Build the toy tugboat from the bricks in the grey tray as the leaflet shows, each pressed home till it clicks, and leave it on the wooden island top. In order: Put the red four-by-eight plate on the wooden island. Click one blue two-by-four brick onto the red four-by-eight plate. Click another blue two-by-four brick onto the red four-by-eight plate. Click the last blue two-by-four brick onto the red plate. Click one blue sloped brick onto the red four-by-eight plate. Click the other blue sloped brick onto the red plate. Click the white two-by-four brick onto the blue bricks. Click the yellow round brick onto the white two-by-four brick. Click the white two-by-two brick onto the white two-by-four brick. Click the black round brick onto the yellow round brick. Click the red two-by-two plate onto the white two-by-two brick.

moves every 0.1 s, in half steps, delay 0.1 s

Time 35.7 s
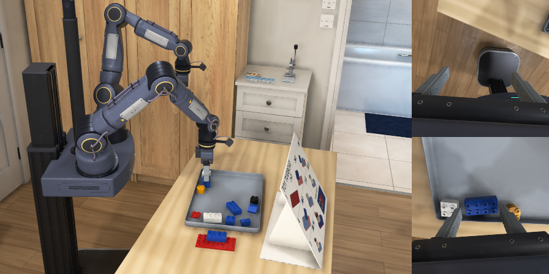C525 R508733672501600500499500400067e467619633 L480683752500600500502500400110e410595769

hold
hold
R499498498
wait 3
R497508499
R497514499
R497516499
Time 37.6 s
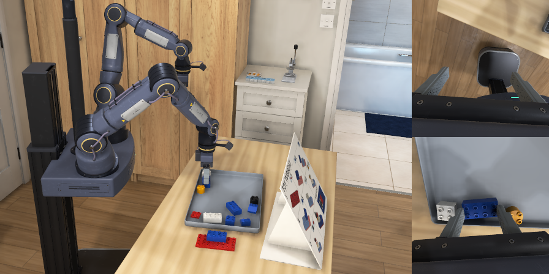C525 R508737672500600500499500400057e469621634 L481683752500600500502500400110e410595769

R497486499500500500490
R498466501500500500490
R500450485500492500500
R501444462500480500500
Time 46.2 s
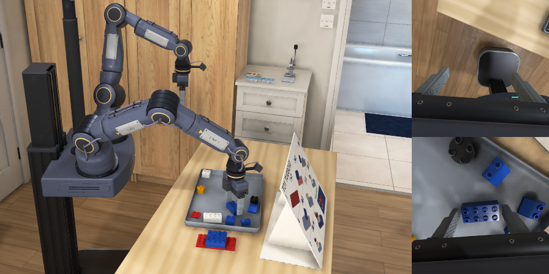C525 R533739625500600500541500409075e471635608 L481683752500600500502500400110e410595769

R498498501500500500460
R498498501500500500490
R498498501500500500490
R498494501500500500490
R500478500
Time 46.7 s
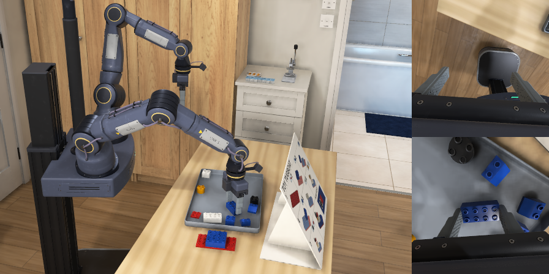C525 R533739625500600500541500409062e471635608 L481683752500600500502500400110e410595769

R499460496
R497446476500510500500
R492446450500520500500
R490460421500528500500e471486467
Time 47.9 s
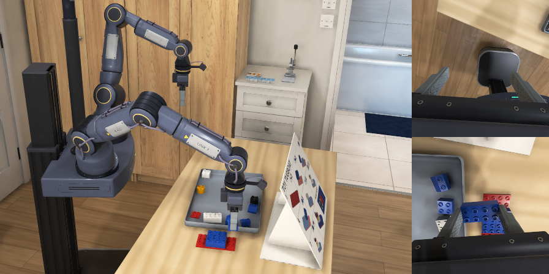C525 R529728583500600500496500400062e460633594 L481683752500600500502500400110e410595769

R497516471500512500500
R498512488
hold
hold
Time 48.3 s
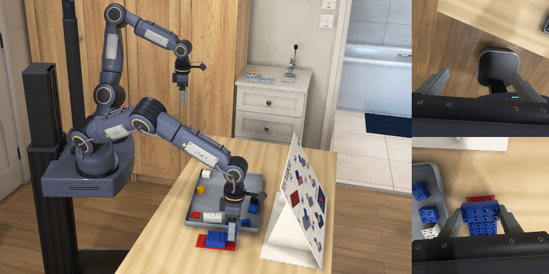C525 R528732576500600500486500401062e461636592 L481683752500600500502500400110e410595769

hold
hold
R499498503
hold
R499498503
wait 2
R499504503500502500500
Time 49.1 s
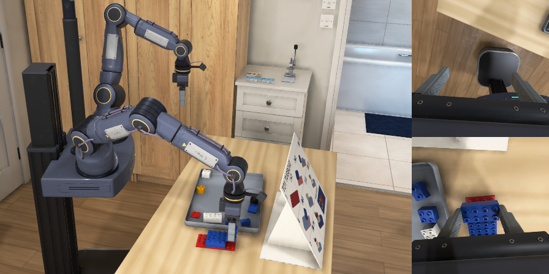C525 R528732576500600500486500401062e460636592 L481683752500600500502500400110e410595769

R498512501
R496518501
R496520501
R494518502
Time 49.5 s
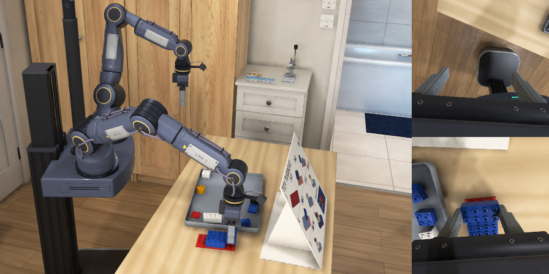C525 R528735576500600500485500401062e461637592 L481683752500600500502500400110e410595769

R494512502
R496506501
R498504501
R498504501
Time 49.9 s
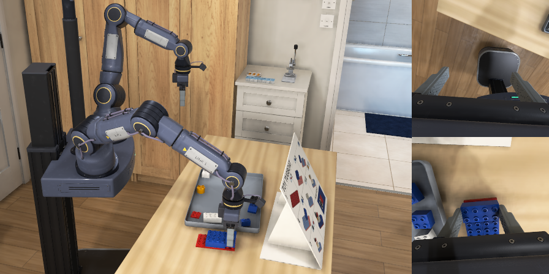C525 R527737576500600500486500401062e462638591 L481683752500600500502500400110e410595769

R498504501
R498506501
R498512501
R498518501
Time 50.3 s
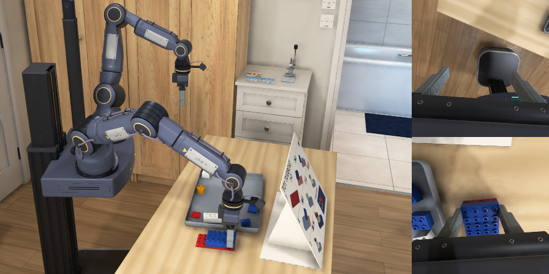C525 R528738576500600500485500401062e462639591 L480683752500600500502500400110e410595769

R498522501
R498524501
hold
hold
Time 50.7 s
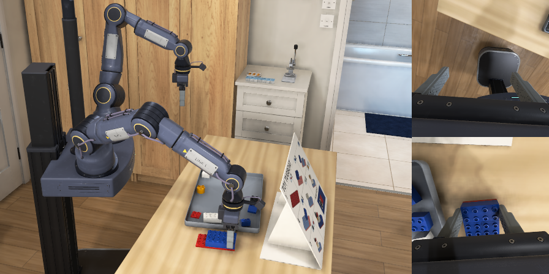C525 R528739576500600500485500401062e462640591 L480683752500600500502500400110e410595769

R496508501
R496500501500502500512
R496498501
hold
R498496501
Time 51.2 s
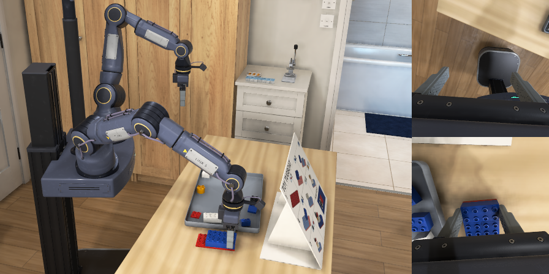C525 R527739576500600500485500401068e462639591 L481683752500600500502500400110e410596769

R499492503
R499476503
R499460503500504500500
R503458510500518500500e493482504
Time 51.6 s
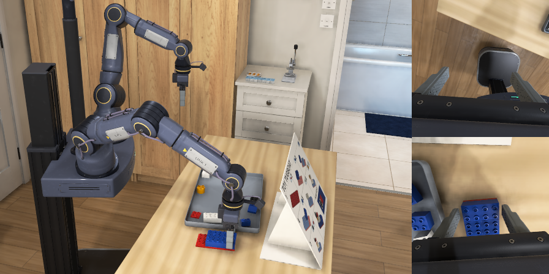C525 R527737576500600500485500401074e462638592 L481683752500600500502500400110e410595769

R508468518500532500467
R512478525500538500500
R514484531500540500500
R515490535500540500500
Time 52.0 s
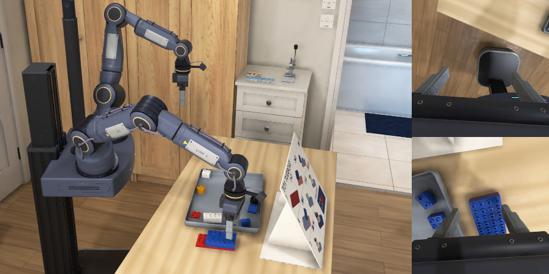C525 R529730579500600500466500406074e461635594 L481683752500600500502500400110e410595769

R515492535500538500500
R515496533500538500500
R513496534500538500500
R513498536499538498500
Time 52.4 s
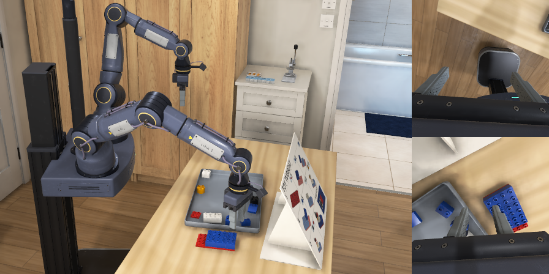C525 R533729586500600500440500420041e464634599 L481683752500600500502500400110e410595769

R515498535499538498500
R515500535500540500500
R515500533500538500500
R515500535502538499500
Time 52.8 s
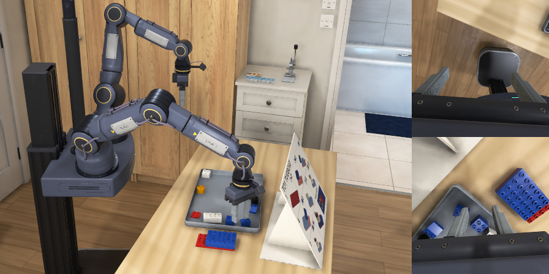C525 R536729593500600500420500440041e468633604 L480683752500600500502500400110e410595769

R515502535500540500500
R515506533500538500500
R515508533500538500500
R512512525499536498500
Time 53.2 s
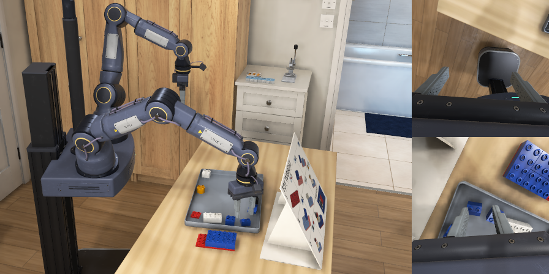C525 R540730600500600500406500465041e471634609 L481683752500600500502500400110e410595769

R508518518500532500500
R501512510500520500500
hold
R498498501
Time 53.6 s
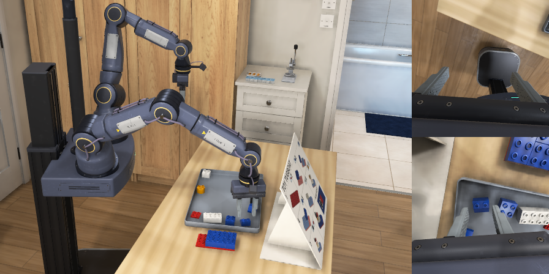C525 R542733604500600500401500486041e474636613 L481683752500600500502500400110e410595769

hold
R498500501
R496506501
R496514499
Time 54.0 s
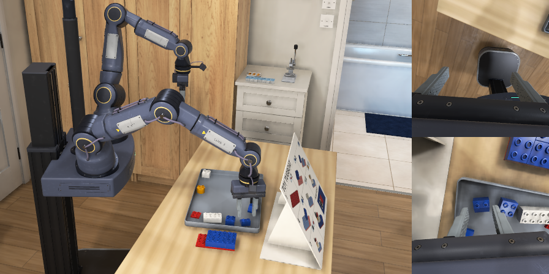C525 R542733605500600500401500487041e474636613 L481683752500600500502500400110e410595769

R496522499
R498524501
R498518501
R498512501
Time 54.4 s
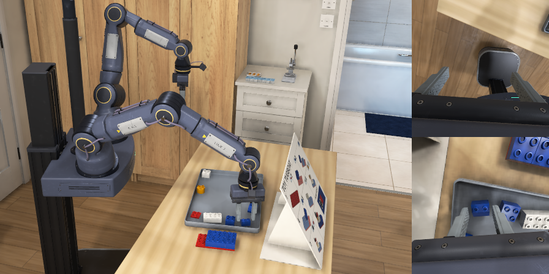C525 R542738605500600500401500487041e475638613 L481683752500600500502500400110e410595769

R498506501
hold
hold
R498498501500500500460
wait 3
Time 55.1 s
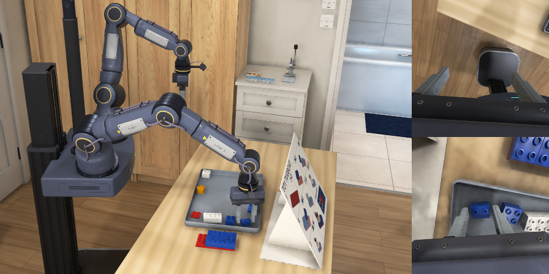C525 R542739604500600500401500487041e475639613 L481683752500600500502500400110e410595769

hold
hold
R498494501
R498478501
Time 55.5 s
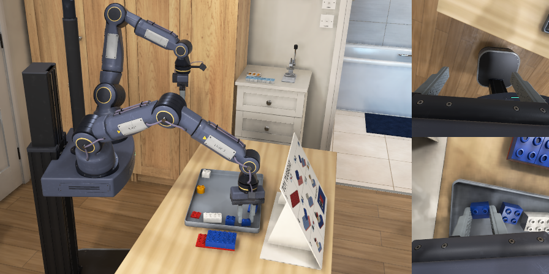C525 R542739605500600500401500487030e475639613 L481683752500600500502500400110e410595769

R498460501500498500500
R491450497500488500500
R482454491500478500500
R472466484500470500500
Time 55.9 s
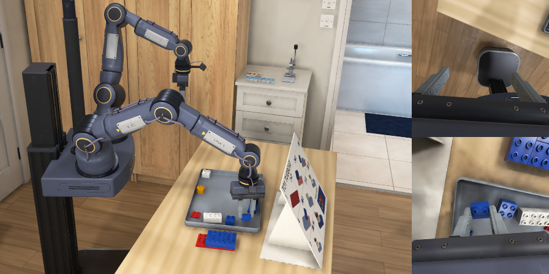C525 R541733604500600500401500483030e473635613 L481683752500600500502500400110e410595769

R462480481500464500500e470476472
R460488479500462500500
R459492477500464500500
R459494477500464500500
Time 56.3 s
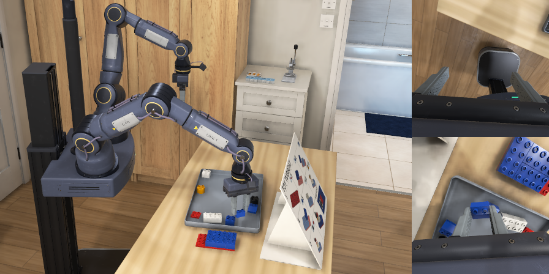C525 R534728601500600500409500460030e467629608 L480683752500600500502500400110e410595769

R457496478500464500500
R457498478500462500500
R457498478501462502500
R457498478501464502500
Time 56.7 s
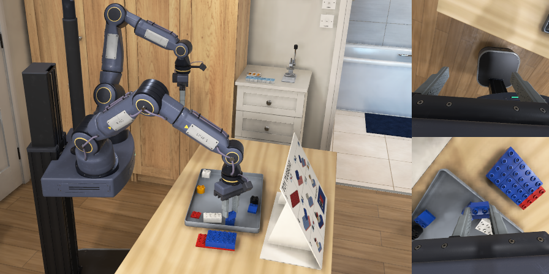C525 R526727596500600500423500437030e461625603 L481683752500600500502500400110e410595769

R457498476500464500500
R459498477500464500500
R459498477500462500500
R457502478500462500500
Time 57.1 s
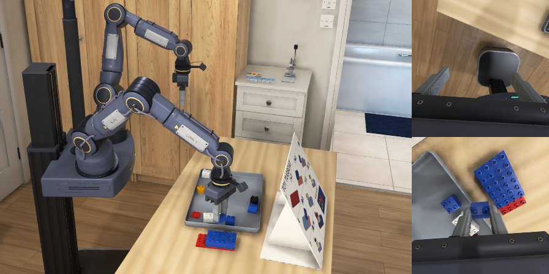C525 R518727591500600500442500418030e454622599 L480683752500600500502500400110e410595769

R457502478500464500500
R457506478500464500500
R462508479500464500500
R467514483500466500500
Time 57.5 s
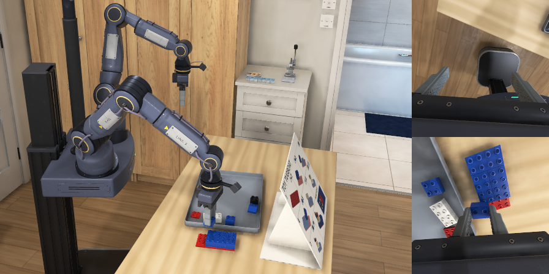C525 R509728586500600500466500406030e448620595 L480683752500600500502500400110e410595769

R477516488500474500500
R488512495500486500500
R496504499
hold
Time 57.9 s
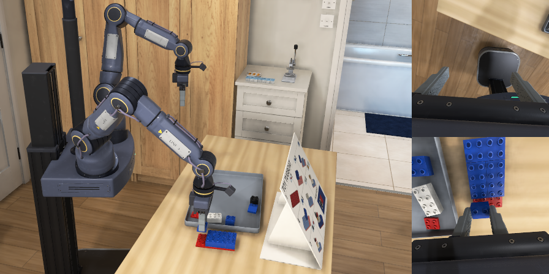C525 R504731583500600500485500401030e446621592 L481683752500600500502500400110e410595769

hold
R498504501
R498514501
R498520501500498500500
R501520502
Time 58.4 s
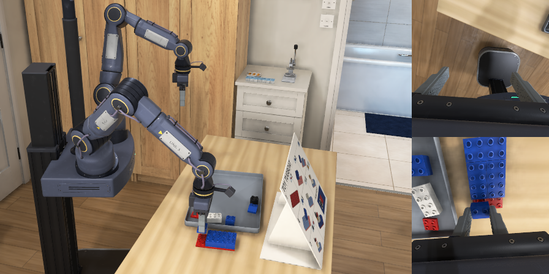C525 R504733583500600500485500401030e447621592 L480683752500600500502500400110e410595769

R503518501
R502512499
R500508500
R498506501
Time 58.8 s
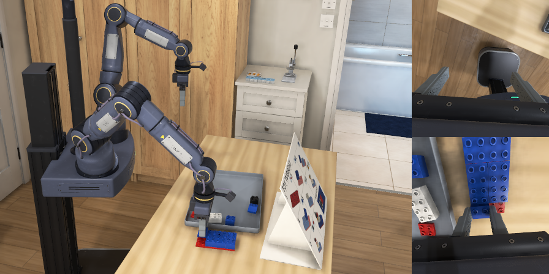C525 R505737583500600500486500401030e449624591 L481683752500600500502500400110e410595769

R498504501
R498504501
R498508501
R498512501
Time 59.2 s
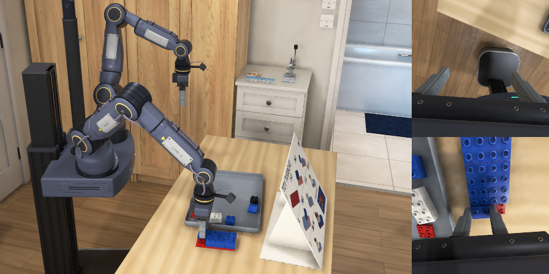C525 R505738583500600500486500401030e449624591 L480683752500600500502500400110e410595769

R498516501
R498518501
hold
R498514501500500500500
